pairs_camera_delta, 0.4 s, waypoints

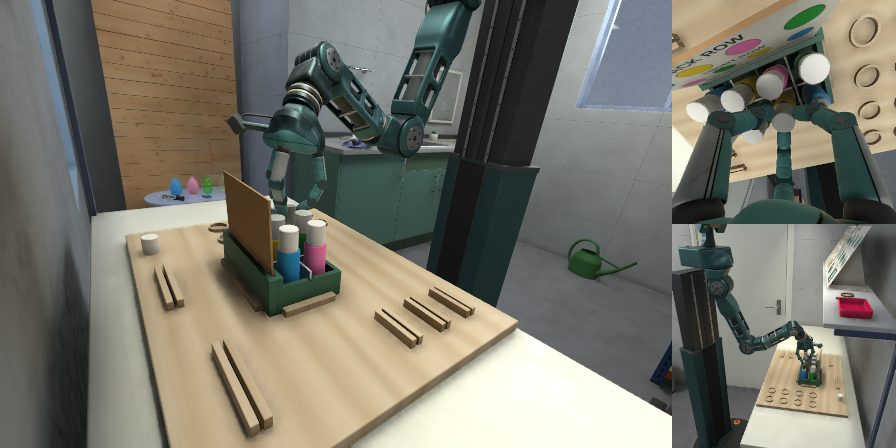R -82 -32 530, -15 95 27, 26 -23 94, 26, tips 0 -22 152, 18 10 152, -19 11 152. Base. Camera 1158, 8 -93 -35

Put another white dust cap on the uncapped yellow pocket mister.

position x=-11 y=-41 z=-15 rotation rx=-0.9 ry=+2.0 rz=+0.9 grip=+9 thumb thumb_x=+0 thumb_y=-4 thumb_z=+0 index index_x=+4 index_y=+3 index_z=+0 middle middle_x=-4 middle_y=+2 middle_z=+0
